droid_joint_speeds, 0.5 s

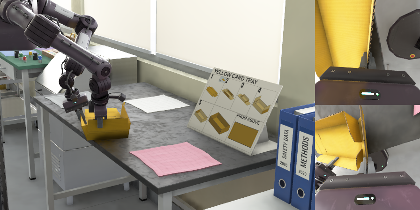R joints 71 67 -108 104 -44 5 -58, 384 -230 892, -2 41 -91, 2 -91 -41, 2. L joints 66 10 -122 101 -59 -48 92, 315 17 825, 32 1 -95, -95 -3 -32, 2. Torso joints 859. Base. Camera 343 -2146 1523, 14 95 -28, 99 -14 0

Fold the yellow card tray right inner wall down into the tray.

[0.22, -0.51, -0.01, 0.21, -0.57, -0.61, 0.74, 1.00, 0.00, 0.00, 0.00, -0.01, 0.01, 0.00, 0.00, 1.00, 0.002, 0.000, 0.000, 0.000]
